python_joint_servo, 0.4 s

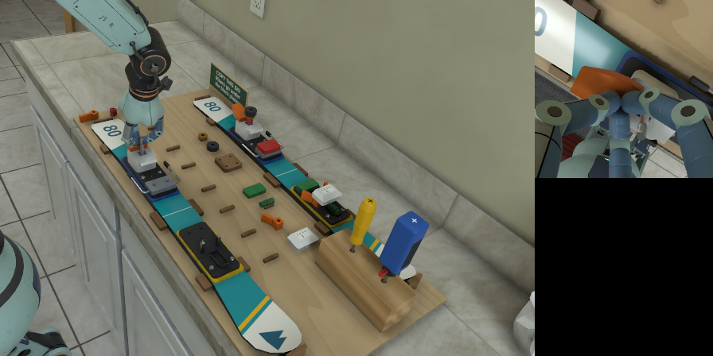R joints -6 6 125 21 42 81, 355 101 92, 1 25 -97, -1 -97 -25, 4, tips 0 -12 146, 9 1 143, -9 1 144. Torso joints 279. Base. Camera -25 -763 750, 53 58 -62, 80 -59 13
arm.servo_j([-0.108, 0.098, 2.181, 0.363, 0.726, 1.420])
arm.gripper.move(0.004)
arm.move_thumb(0.000, -0.012, 0.146)
arm.move_index(0.009, 0.001, 0.143)
arm.move_middle(-0.009, 0.001, 0.144)
torso.move(0.279)
base.move(0.000, 0.000, 0.000)

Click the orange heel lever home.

arm.servo_j([-0.116, 0.083, 2.173, 0.345, 0.752, 1.446])
arm.gripper.move(0.000)
arm.move_thumb(0.000, 0.004, 0.138)
arm.move_index(-0.008, -0.004, 0.133)
arm.move_middle(0.009, -0.005, 0.133)
